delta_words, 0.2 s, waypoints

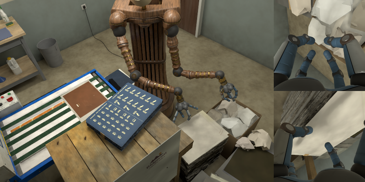R 297 1698 1219, 25 89 -38, 48 -45 -75, 56, tips 0 -38 179, 146 0 158, 0 38 179, -146 0 157. L 749 1635 1363, 46 82 -33, -88 40 -25, 42, tips 0 31 179, 30 0 179, 0 -30 179, -32 0 179. Camera 2322, -7 73 68, 100 10 0

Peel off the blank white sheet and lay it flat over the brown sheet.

R down 46 away 1 tipaway 0 close 1t500500501i500500500m500501500r500500501 L right 0 tipaway 0 open 1t500500500i500500500m500500500r500500500
